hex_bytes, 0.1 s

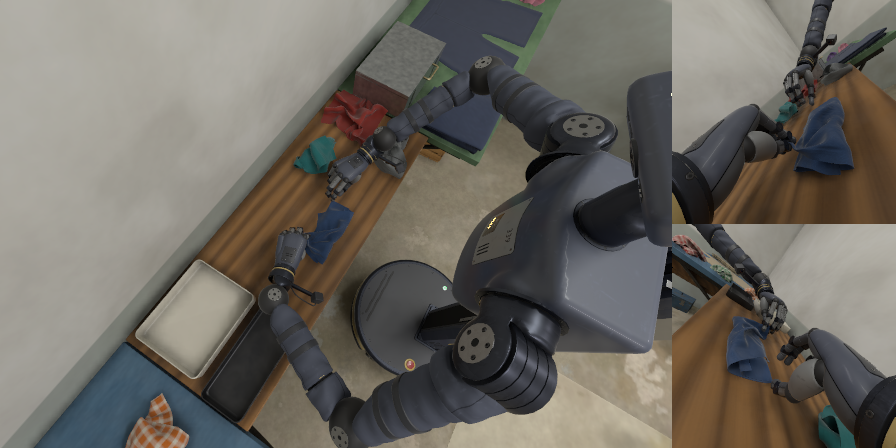R 56 834 441, -43 82 -38, -61 -57 -54, 31, tips 15 24 124, 24 70 125, 6 70 125, -10 40 66, -21 39 60. L -40 839 297, 14 79 59, -18 61 -77, 0, tips 15 -47 124, 26 -52 126, 4 -46 125, -13 -47 122, -28 -49 110. Base. Camera 876, 6 92 38, 100 -7 0

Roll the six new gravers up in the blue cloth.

807814813800800800AD4800800800800800800800800800800800800800800800800800800800800800FFF800800800800800800800800800800800800800800800800800800
